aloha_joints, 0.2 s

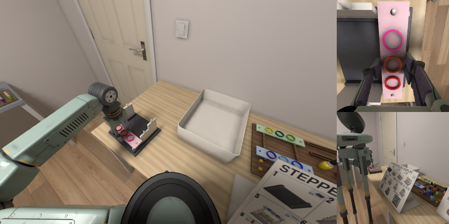R joints -100 95 81 123 81 95 100, 539 243 862, 0 0 -100, -82 57 0, 49. Torso joints 618. Base. Camera 236 4 1348, 69 3 -73, 5 -100 0
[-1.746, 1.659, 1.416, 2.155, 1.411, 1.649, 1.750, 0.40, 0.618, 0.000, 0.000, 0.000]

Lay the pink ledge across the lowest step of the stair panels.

[-1.747, 1.652, 1.427, 2.158, 1.422, 1.643, 1.749, 0.33, 0.618, 0.000, 0.000, 0.000]
